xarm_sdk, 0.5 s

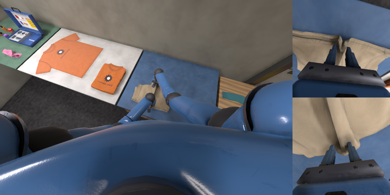R 591 -171 849, 8 -4 -100, 42 91 0, 40. L 392 -78 848, 14 -6 -99, 42 91 0, 30. Base. Head -6 67. Camera 88 -6 1735, 38 -4 -92, -11 -99 0
right.set_servo_cartesian([590.5, -170.8, 848.5, -180.0, 5.1, 154.9])
right.set_gripper_position(363)
left.set_servo_cartesian([391.9, -78.4, 847.6, 179.8, 8.8, 155.1])
left.set_gripper_position(273)
base.move(0.0, 0.0, 0.0)
head.move(-6.1, 67.2)

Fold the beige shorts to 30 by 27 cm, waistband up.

right.set_servo_cartesian([590.7, -166.4, 896.6, -180.3, 5.9, 157.9])
left.set_servo_cartesian([381.0, -66.9, 895.0, 179.4, 10.2, 157.5])
base.move(0.0, 0.1, 0.0)
